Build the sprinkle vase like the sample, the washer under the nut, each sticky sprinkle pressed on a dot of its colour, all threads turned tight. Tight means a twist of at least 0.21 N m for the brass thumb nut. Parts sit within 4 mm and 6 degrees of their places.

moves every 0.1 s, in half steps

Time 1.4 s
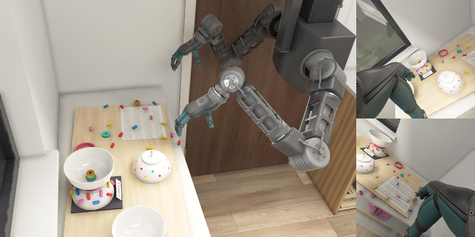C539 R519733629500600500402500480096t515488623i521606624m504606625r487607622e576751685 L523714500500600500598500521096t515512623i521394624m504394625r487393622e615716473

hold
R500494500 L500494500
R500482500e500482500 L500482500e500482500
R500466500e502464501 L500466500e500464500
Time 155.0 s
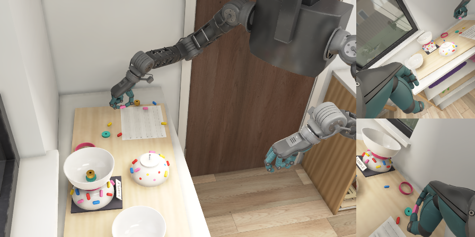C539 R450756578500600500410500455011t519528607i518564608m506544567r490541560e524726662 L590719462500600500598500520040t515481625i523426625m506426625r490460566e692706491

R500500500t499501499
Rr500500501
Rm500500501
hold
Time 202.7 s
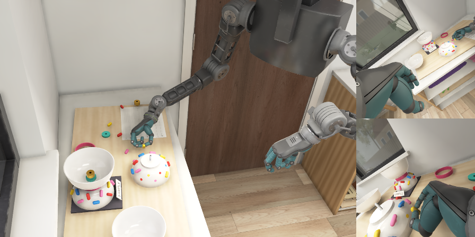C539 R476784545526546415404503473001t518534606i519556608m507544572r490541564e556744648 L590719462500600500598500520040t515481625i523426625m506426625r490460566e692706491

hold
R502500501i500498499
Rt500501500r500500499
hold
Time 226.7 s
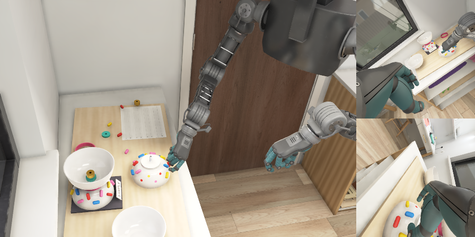C539 R504774517444582510494508400038t514510615i515584617m507543574r490540565e549738625 L590719462500600500598500520040t515481625i523426625m506426625r490460566e692707491

R493470500483552493500e532508471
R488472499481554492500t501500500e513500475
R484474501481554492500e493492475
R481476499483552493500e483488476
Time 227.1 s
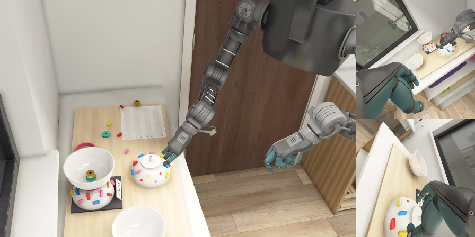C539 R501768518454587519456496410039t515510615i515584617m507543574r490540566e552738619 L590719462500600500598500520040t515481625i523426625m506426625r490460566e692707491

R478480500483552493500e482486473
R480480501483552493500e480484472
R480480501481552492500e478480472
R477482501481552492500e479478471
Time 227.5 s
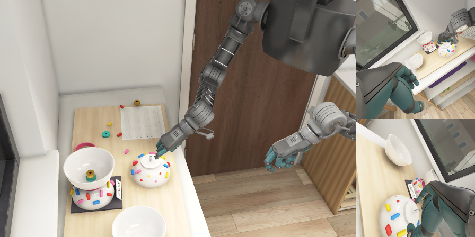C539 R497764518468592522425489435039t515510615i515584617m507543574r490540566e548734614 L590719462500600500598500520040t515481625i523426625m506426625r490460566e692707491

R474484502481552492500e477476470
R477486501482552490500e476476469
R476488503484552491500e478474468
R476488503483552493500e477472470
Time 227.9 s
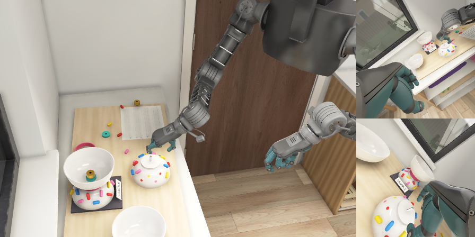C539 R492761518482596519405488471039t515510615i515584617m507543574r490540566e543729607 L590719462500600500598500520040t515481625i523426625m506426625r490460566e692708491

R476490503481552492500e488476468
R475492505481552492500e501482464
R476496503483552493500
R479500502483552493500
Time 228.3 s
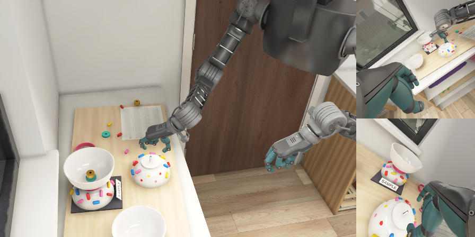C539 R487760519493599510401492512039t515510615i515584617m507543574r490540566e542725600 L590719462500600500598500520040t515481625i523426625m506426625r490460566e692707491

R481506504481552492500
R482512505484548491500
R488518504489534495500
R494518501494520498500
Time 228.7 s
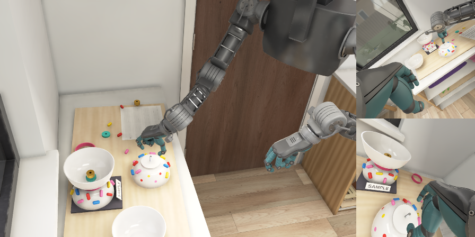C539 R484763519500600501409500542039t515510615i515584617m507543574r490540566e544722593 L590719462500600500598500520040t515481625i523426625m506426625r490460566e692707491

R497512501
R498504499500502500500
hold
R500498500
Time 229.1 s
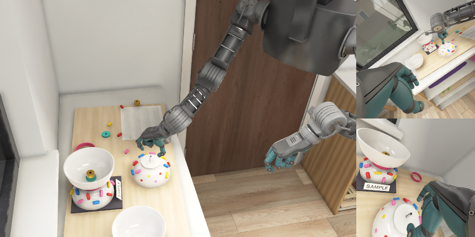C539 R484764519500600500410500544039t515510615i515584617m507543574r490540566e544721592 L590719462500600500598500520040t515481625i523426625m506426625r490460566e692707491

hold
Rt500498502i500503503m499500504
Rt501492506i502510507m499505522
Rt500485508i504513508m498528544
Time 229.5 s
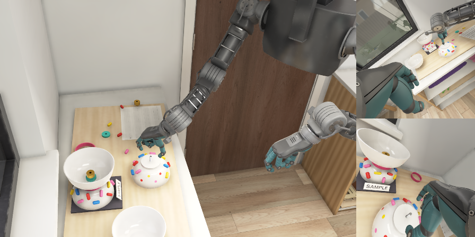C539 R484764519500600500410500544049t516504620i516592622m506545590r490540566e544721592 L590719462500600500598500520040t515481625i523426625m506426625r490460566e692707491

Rt496483505i505516504m499552543
Rt500488502i506510501m500551526
Rt501493500i505505500m503536507
Ri503501500m502517500
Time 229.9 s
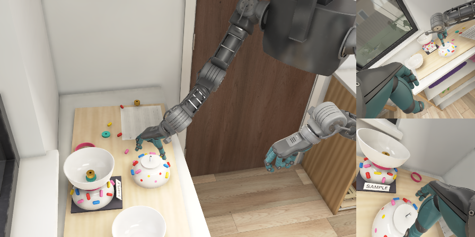C539 R484764519500600500410500544096t515489623i523605625m506602626r490540566e544721592 L590719462500600500598500520040t515481625i523426625m506426625r490460566e692707491

Rt500499500
hold
hold
R498520499t500505501i500496501m500495500
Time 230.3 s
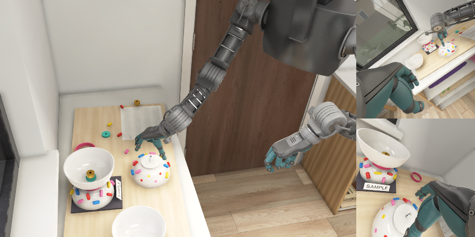C539 R484764519500600500410500544096t515488623i524605624m506606625r490540566e544721592 L590719462500600500598500520040t515481625i523426625m506426625r490460566e692707491

R497538498498498499500t500505502i500497501m500497501
R498544499t500504501i500497501m500496500
R498540499t500505501i500498500m500499500
R500530500t500509502i500495501m500496500r500500498
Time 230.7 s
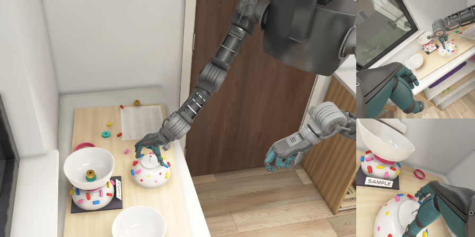C539 R484773519501600500410501543091t515494625i524600626m506602625r490540566e545721592 L590719462500600500598500520040t515481625i523426625m506426625r490460566e692707491

R500518500t500502501i500501500m500499500r500499500
R500510500t500496500i500502500r500500501
Rm500501500
hold
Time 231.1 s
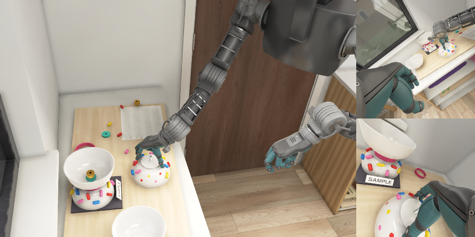C539 R484775519500600500410501543092t515494625i524602626m506601625r490540566e546721591 L590719462500600500598500520040t515481625i523426625m506426625r490460566e692707491

hold
Rt500504500i500498500m500496500
hold
Rt500504500i500498500m500496500
Rt500504500i500497500m500495500
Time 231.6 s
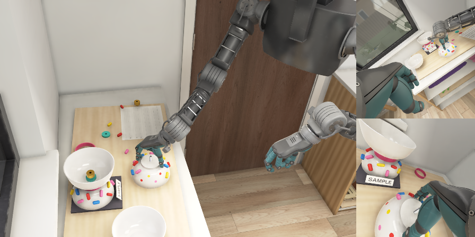C539 R484775519500600500410501543086t515497625i524599626m506597626r490540566e546722592 L590719462500600500598500520040t515481625i523426625m506426625r490460566e692707491

Rt500504500
Rt499504500i500497500m500495500
Rt499504500i500498500m500495500
Rt500499500i500498500m500495500
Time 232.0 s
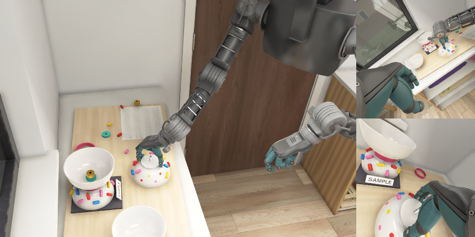C539 R484775519500600500410500543077t515500625i523594626m506590626r490540566e546722592 L590719462500600500598500520040t515481625i523426625m506426625r490460566e692707491

Ri500498500m500500499
hold
Ri500498499m500501500
hold
Ri500497500
Ri500495500
Ri500495500
Ri500501500
Rt500510501i500497501m500495500r500500498
Rt500521500i500491500m500490499r500500497
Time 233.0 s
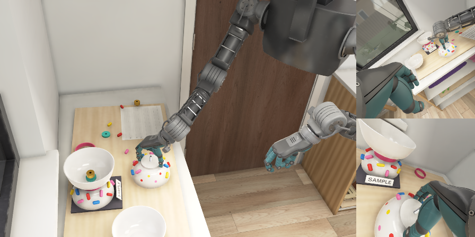C539 R484775519500600500410501543074t515501625i523590626m506591625r490540566e546721592 L590719462500600500598500520040t515481625i523426625m506426625r490460566e692707491

Rt501527499i499487500m500487499r500500497
R500498500i499487500r500500497
R500496500500496500500t501526498i499486499m500486498r500500497
R499496502500480500500r500500497
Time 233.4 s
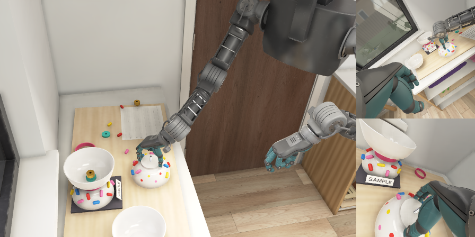C539 R484775519500600500409500542071t516503625i524589626m506589625r490541562e546722592 L590719462500600500598500520040t515481625i523426625m506426625r490460566e692707491

R498494503499460502500r500500497
R499494504499434502500t498526498r500501497e473532578
R499494504499414502500
R498492506500406500500t496527499m500488499r500501498
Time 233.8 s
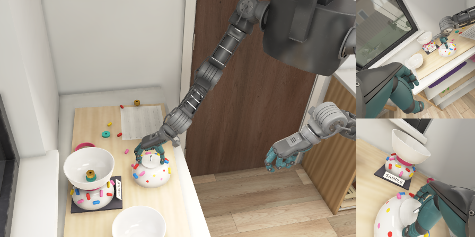C539 R484775520500600500400500498071t518502625i523588625m506588625r490541558e541728607 L590719462500600500598500520040t515481625i523426625m506426625r490460566e692707491

R501492506499404502500
R499492504499404502500t495527499r500501498e455494583
R499492504497404501500
R497492505497404501500
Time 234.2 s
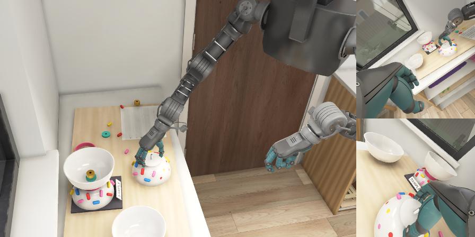C539 R485775521500600501425501434071t516502625i523588625m506589626r490542556e533728624 L590719462500600500598500520040t515481625i523426625m506426625r490460566e692708491

R498494503498404499500
R498494503498408499500
R498494503497412501500
R498494503497412501500
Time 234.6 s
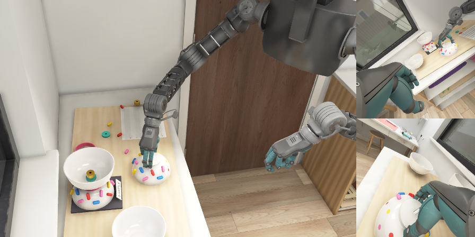C539 R484775523499600501483501401071t516502625i523588625m506589626r490543556e524720628 L590719462500600500598500520040t515481625i523426625m506426625r490460566e692708491

R498494503498412499500
R496494502498410499500
R496494502498408499500
R499496502498416499500
